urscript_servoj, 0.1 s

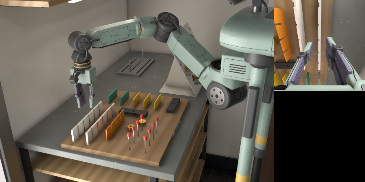R joints 21 123 -96 88 -57 87 -38, 706 234 123, 0 0 -100, 98 21 0, 32. Torso joints 619. Base. Camera -77 1081 690, 49 -76 -42, -85 -53 -3
servoj([0.3681, 2.1491, -1.6682, 1.5297, -0.9863, 1.5142, -0.6655])
rq_move(187)
set_torso([0.619])
set_base([0.000, 0.000, 0.0000])

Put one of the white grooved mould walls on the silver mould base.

servoj([0.3688, 2.1185, -1.6676, 1.5482, -1.0174, 1.5027, -0.6484])
rq_move(223)
